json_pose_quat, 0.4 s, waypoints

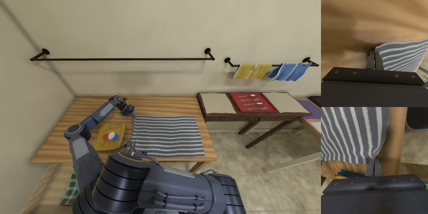R 311 195 849, 38 13 -92, -93 5 -38, 2. L 603 219 846, 0 -53 -85, 0 -85 53, 2. Base. Head 0 49. Camera 51 3 1598, 66 0 -75, 0 -100 0
{"right": {"position": [0.311, 0.195, 0.849], "rotation": [0.184, -0.684, 0.701, -0.089], "gripper": 0.002}, "left": {"position": [0.603, 0.219, 0.846], "rotation": [0.276, 0.961, 0.000, -0.002], "gripper": 0.002}, "base": [0.000, 0.000, 0.000], "head": [0.000, 0.851]}

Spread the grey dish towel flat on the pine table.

{"right": {"position": [0.308, 0.196, 0.851], "rotation": [0.179, -0.683, 0.702, -0.090], "gripper": 0.021}, "left": {"position": [0.604, 0.221, 0.848], "rotation": [0.275, 0.961, 0.001, 0.001], "gripper": 0.021}, "base": [0.001, 0.000, 0.000], "head": [-0.002, 0.851]}
